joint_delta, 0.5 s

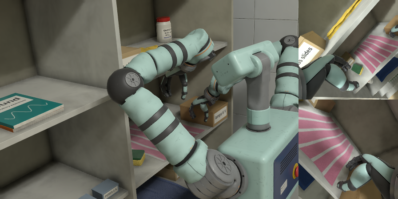R joints -10 132 18 136 91 -54 88, 381 -291 55, 5 -10 -99, 100 -1 5, 45, tips 13 11 105, 18 68 105, 3 69 105. L joints 136 49 -65 112 -116 125 -128, 282 10 274, 0 0 -100, -100 0 0, 42, tips 13 -13 105, 18 -67 106, 3 -68 105. Torso joints 343. Camera -368 926 684, 60 -72 -35, -78 -62 -8

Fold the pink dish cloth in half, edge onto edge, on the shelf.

R420489518511388565570473t500510499i500491500m500493500 L500501501501500500500494t500498500i500503500m500504500
